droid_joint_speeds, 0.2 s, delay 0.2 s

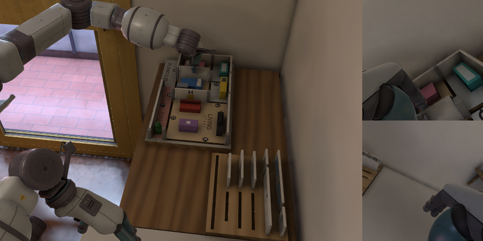R joints 123 43 -76 127 62 -98 81, 651 -74 250, 0 -1 -100, 100 -5 0, 119, tips 21 -14 152, 30 130 154, 6 130 155. L joints 123 87 -101 87 49 -91 105, 568 861 71, -3 9 -100, 21 -97 -9, 3, tips 21 -46 153, 29 -69 154, 6 -70 154. Torso joints 357. Base. Camera 947 -425 1042, -23 68 -70, 95 33 0

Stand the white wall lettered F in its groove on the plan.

[0.00, 0.00, 0.00, 0.00, 0.00, 0.00, 0.00, 0.00, 0.000, 0.000, 0.000, 0.000, 0.000, 0.000, 0.000, 0.000, 0.000, -0.03, -0.01, -0.01, 0.03, -0.03, 0.00, 0.06, 1.00, 0.000, 0.000, 0.000, 0.000, 0.000, 0.000, 0.000, 0.000, 0.000, 0.000, 0.000, 0.000, 0.00]
